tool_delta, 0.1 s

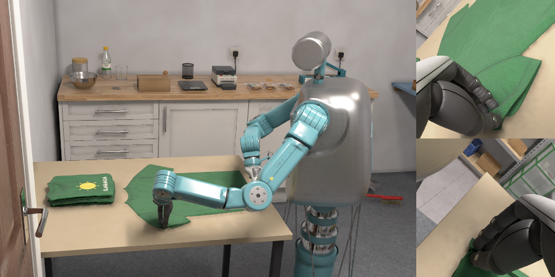R 226 840 1587, 0 100 0, 20 0 -98, 4, tips 15 36 125, 21 55 126, 4 55 126. L -106 840 1420, 0 100 0, 21 0 -98, 5, tips 15 -36 125, 21 -56 126, 4 -56 125. Base. Camera 856, 2 35 94, 100 -5 0

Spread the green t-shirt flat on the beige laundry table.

R499498503500500500496t501506500i500493499m500494500 L500498504500500500495t500494500i500506500m500505500
